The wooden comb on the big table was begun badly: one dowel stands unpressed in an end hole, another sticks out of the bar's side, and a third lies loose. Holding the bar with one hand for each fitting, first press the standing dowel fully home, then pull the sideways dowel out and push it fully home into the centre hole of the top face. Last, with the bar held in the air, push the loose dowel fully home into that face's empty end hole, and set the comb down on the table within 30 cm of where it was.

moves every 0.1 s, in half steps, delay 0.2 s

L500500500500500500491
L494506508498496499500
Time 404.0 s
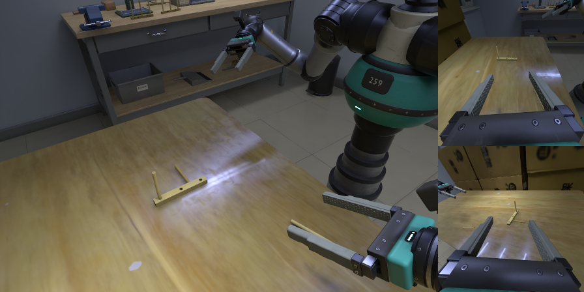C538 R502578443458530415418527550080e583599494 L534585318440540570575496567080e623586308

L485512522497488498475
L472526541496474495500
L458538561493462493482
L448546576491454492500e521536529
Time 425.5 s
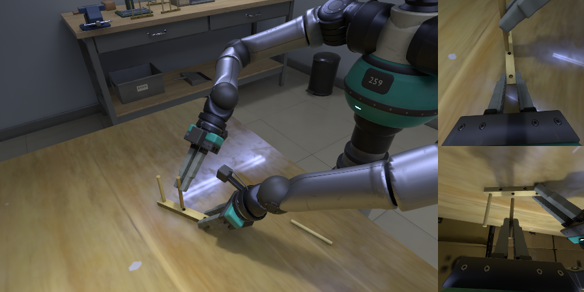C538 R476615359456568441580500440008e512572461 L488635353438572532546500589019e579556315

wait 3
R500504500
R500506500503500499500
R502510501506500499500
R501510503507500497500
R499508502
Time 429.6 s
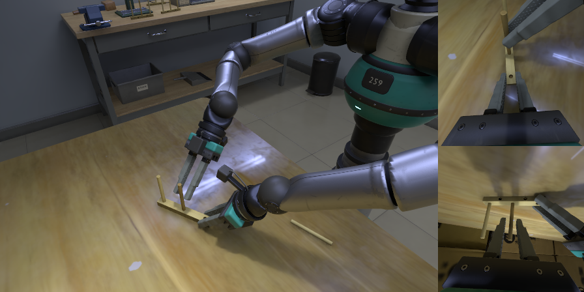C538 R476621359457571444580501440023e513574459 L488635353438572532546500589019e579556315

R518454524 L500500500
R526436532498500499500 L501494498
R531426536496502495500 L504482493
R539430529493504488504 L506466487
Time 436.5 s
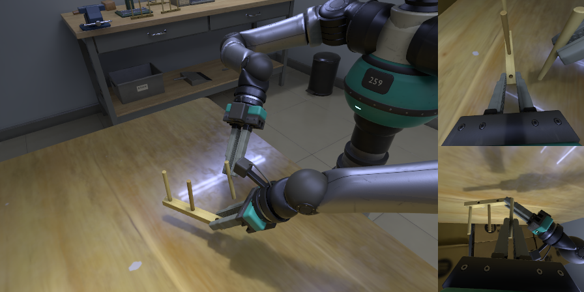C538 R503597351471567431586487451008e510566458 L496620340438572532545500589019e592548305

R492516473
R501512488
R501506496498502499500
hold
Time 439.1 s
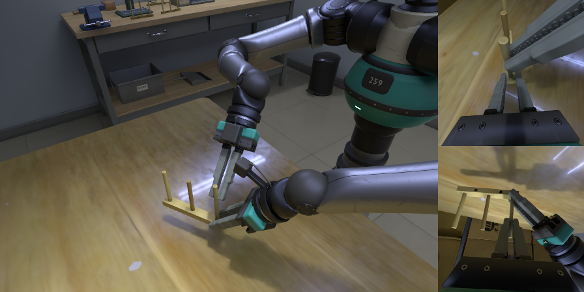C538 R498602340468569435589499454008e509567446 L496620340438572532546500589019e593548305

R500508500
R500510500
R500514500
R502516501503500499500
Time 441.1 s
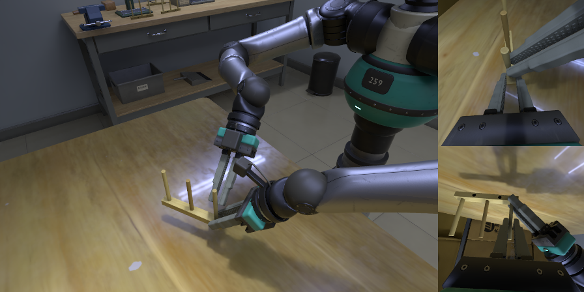C538 R498606340467568435589499454015e509569446 L496619340437571532546500589019e592548305

R499496502
R503486507
R509474516
R517456531 L501504498
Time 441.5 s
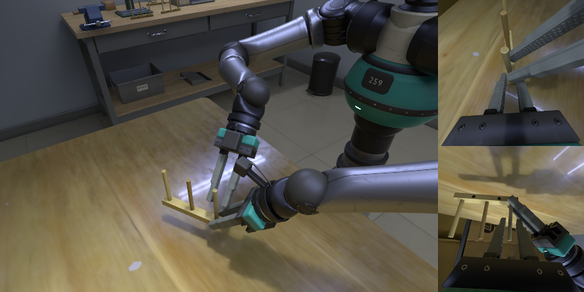C538 R498606340468569435589498454023e509569446 L496620340438572532546500589019e593548305

R526442547500500500511 L500510500
R537440564 L500524500
R545444572503500499514 L500538500
R543454565 L498550499501498503500
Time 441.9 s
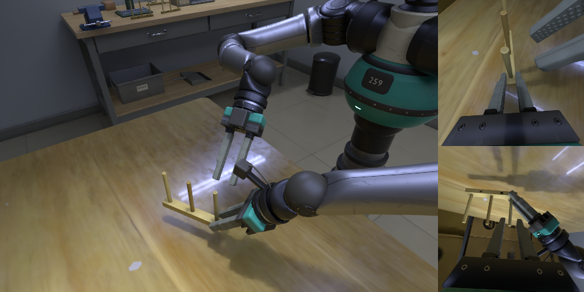C538 R503595348467568435589499454030e508565451 L496621340438572532546500589019e592549305

R533468551 L498554499
R520482531501500498500 L500550500
R508494513 L498534499
L499520497
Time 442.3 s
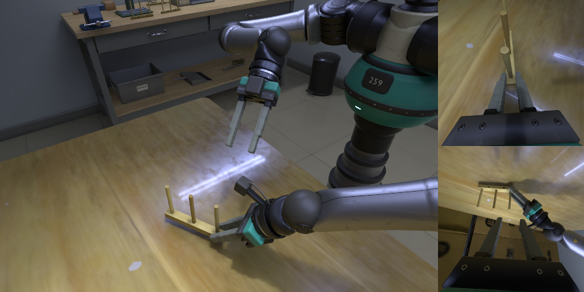C538 R510587361467569436589499454039e509559462 L496632340437571532545500589019e591556306

R500500500 L500508500
hold
L502506501
hold
hold
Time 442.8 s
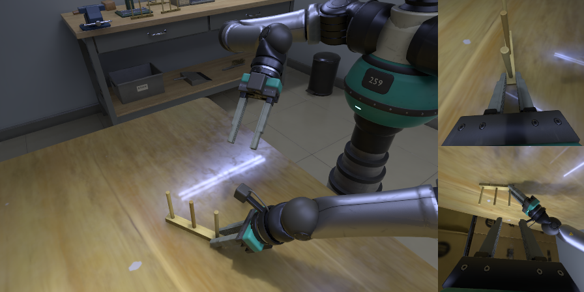C538 R511586362468570436589499454039e509558463 L496635340437571532545500589019e591559307

L500500500500500500500
hold
hold
hold
L500500500500500500521
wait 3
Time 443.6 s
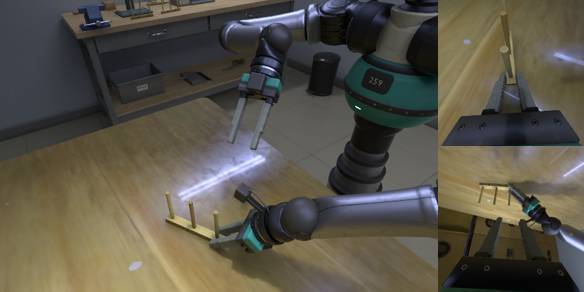C538 R511586362468570436589499454039e509558463 L496635340437571531545500589028e591559307

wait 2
L503498499
L509494497
L518482491500500500509
L530460484
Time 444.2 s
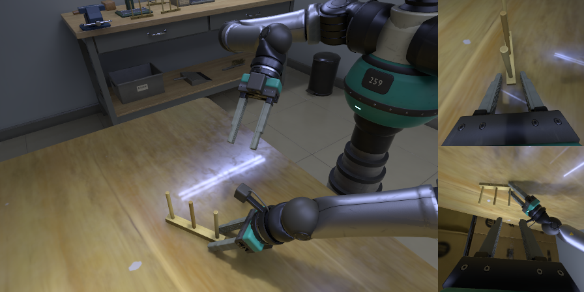C538 R511586362468570436589499454039e509558463 L496635340437571532545500589040e591559307

L538442480500502500514
L542434480
L540438481
L531452487
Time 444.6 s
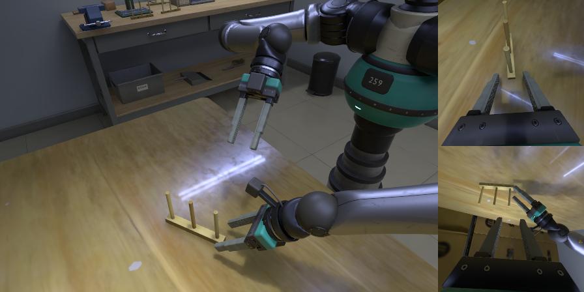C538 R511586362468570436589499454039e509558463 L502627337437571532545500589054e597553302

L517472492
L507488497
hold
hold
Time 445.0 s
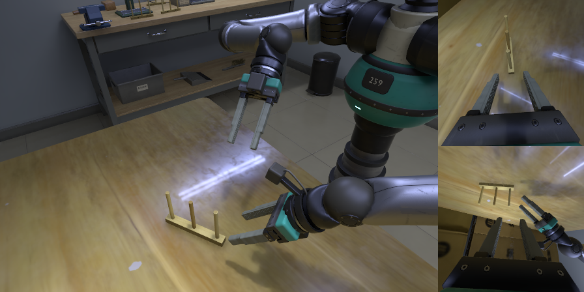C538 R511586362468570436589499454039e509558463 L508617334437571532545500589054e606547299

hold
hold
hold
hold
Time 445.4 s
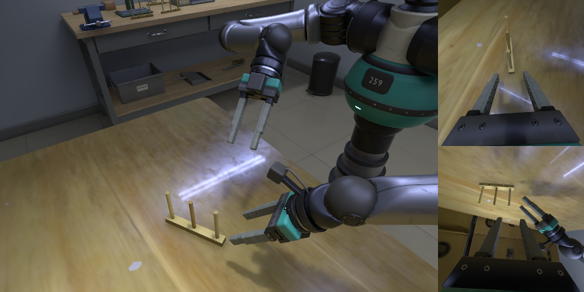C538 R511586362468570436589499454039e509558463 L509617334437571532545500589054e606547299

hold
hold
hold
hold
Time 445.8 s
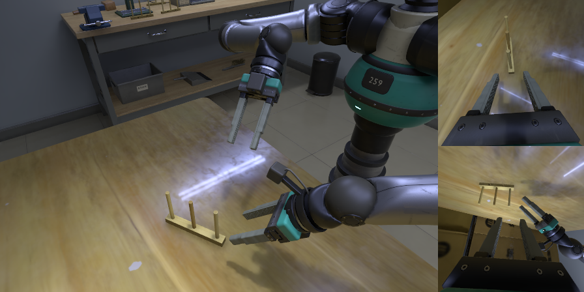C538 R511586362468570436589499454039e509558463 L509617334437571532545500589054e606547299

done
